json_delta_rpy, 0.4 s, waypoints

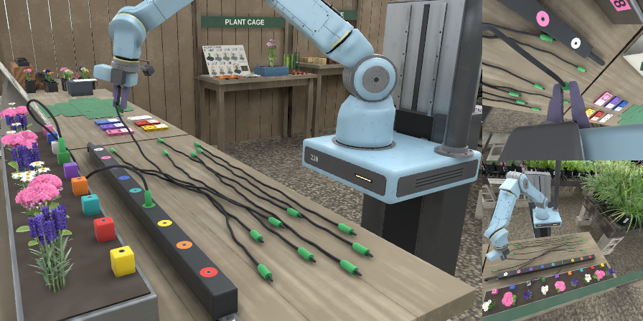R 623 -304 159, 15 -15 -98, 70 -68 21, 10. Base. Camera 886 799 352, -47 -83 -30, -87 49 0

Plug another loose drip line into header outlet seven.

{"arm": {"position": {"x": 14.2, "y": 61.8, "z": 6.2}, "rotation": {"roll": 19.8, "pitch": -14.8, "yaw": -19.4}, "grip": 0.00}}
